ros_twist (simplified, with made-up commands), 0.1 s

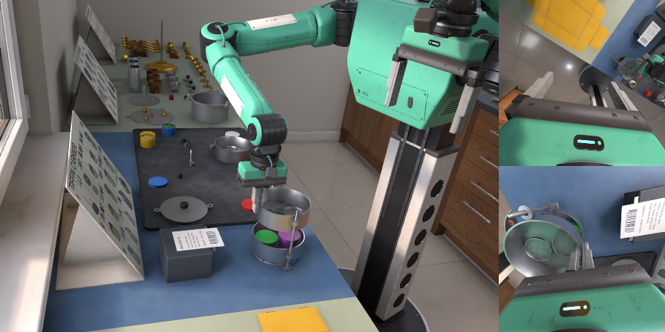R 529 -23 903, -1 1 -100, 95 -33 -1, 3. L 531 333 1286, 0 -1 -100, 0 -100 1, 110. Base. Camera 1168 691 1504, -57 -68 -46, -80 60 10

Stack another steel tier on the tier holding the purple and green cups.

right_twist: {linear: {x: -0.001, y: 0.004, z: -0.138}, angular: {x: 0.00, y: 0.00, z: 0.00}}
right_gripper: {position: 0.000}
left_twist: {linear: {x: 0.000, y: 0.000, z: 0.000}, angular: {x: 0.00, y: 0.00, z: 0.00}}
left_gripper: {position: 0.110}
cmd_vel: {linear: {x: 0.000, y: 0.000}, angular: {z: 0.00}}
